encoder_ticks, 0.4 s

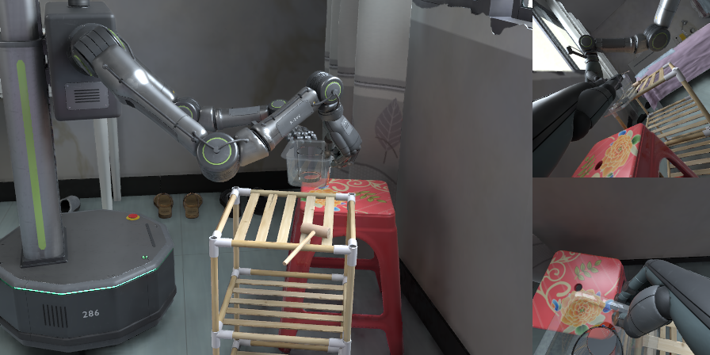R joints 36 43 88 50 -101 56, 693 -429 626, -14 54 -83, 76 -49 -44, 0, tips 17 43 147, 28 59 149, 7 63 148, -12 51 66, -26 50 61. L joints 46 -12 54 69 -78 -80, 647 -200 545, -6 -61 -79, 8 79 -61, 35, tips 66 -123 88, 32 -171 115, 6 -182 122, -21 -173 116, -48 -146 101. Torso joints 403. Camera -9 -1997 1205, 29 89 -35, 95 -30 1
2455,2535,3045,2612,902,2685,0,17,43,147,28,59,149,7,63,148,-12,51,66,-26,50,61,2569,1911,2663,2832,1160,1143,35,66,-123,88,32,-171,115,6,-182,122,-21,-173,116,-48,-146,101,403

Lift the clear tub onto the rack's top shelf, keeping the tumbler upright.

2316,2669,3236,2695,920,2967,0,20,60,141,25,50,146,7,57,145,-12,51,66,-26,50,61,2692,1898,2454,2896,1114,1025,36,66,-123,88,32,-171,114,5,-183,121,-21,-172,117,-47,-146,101,404
